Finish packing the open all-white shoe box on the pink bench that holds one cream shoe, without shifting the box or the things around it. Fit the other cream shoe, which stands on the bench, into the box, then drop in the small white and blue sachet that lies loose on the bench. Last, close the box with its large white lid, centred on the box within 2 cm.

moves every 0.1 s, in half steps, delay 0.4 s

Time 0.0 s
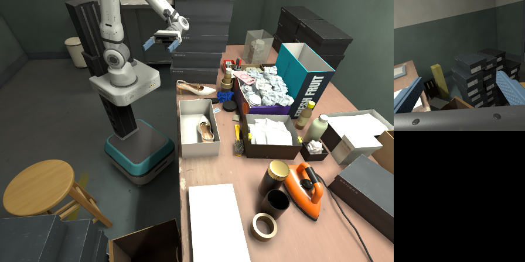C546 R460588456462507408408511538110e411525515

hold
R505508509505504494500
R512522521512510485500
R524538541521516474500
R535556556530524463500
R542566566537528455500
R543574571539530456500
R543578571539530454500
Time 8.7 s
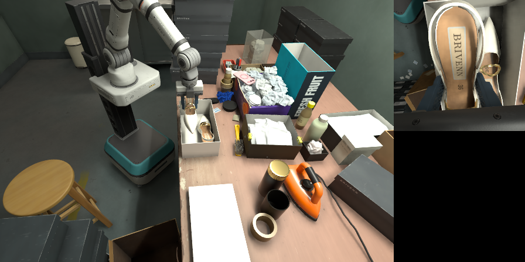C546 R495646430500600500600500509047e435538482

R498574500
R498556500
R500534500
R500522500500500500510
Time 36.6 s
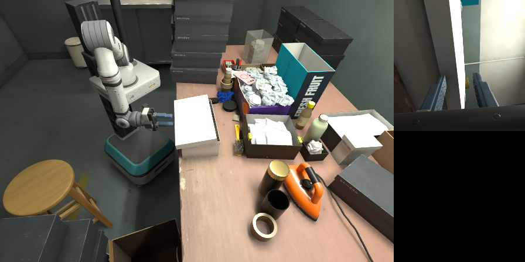C546 R476655420599494488494400499040e416568435

R522496502500500500500
R516498502
R510498501
hold
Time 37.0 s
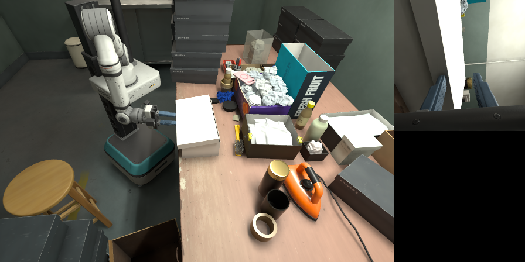C546 R480652418599500489500400499040e417560441

hold
hold
hold
R484496502500500500504
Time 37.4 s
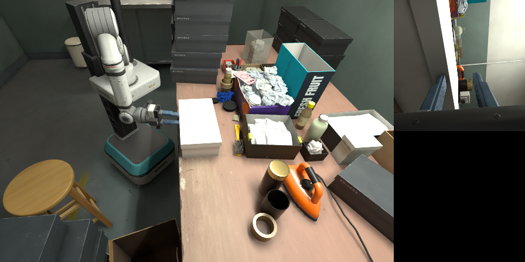C546 R483651418599500489500400499040e420560442

R463490504500500504514
R445476507501500510500
R441464508502500518522
R451456507503500526500
R467454505503500532511
R480454504505500535500
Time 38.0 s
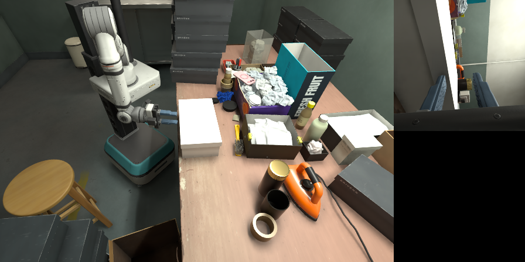C546 R480650419599501489501400500041e417558443

R482456502505500535507
R482456502505500535500
R484458502503500532503
R488466503503500526500
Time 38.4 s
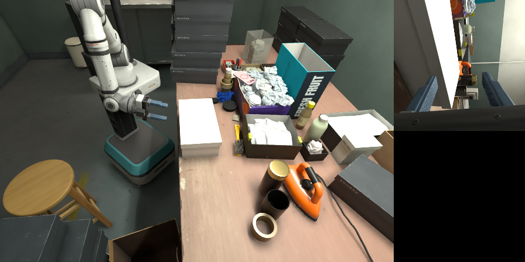C546 R470641420597521489521402497070e406539462

R490476499502500518500
R494488497501500510500
hold
hold
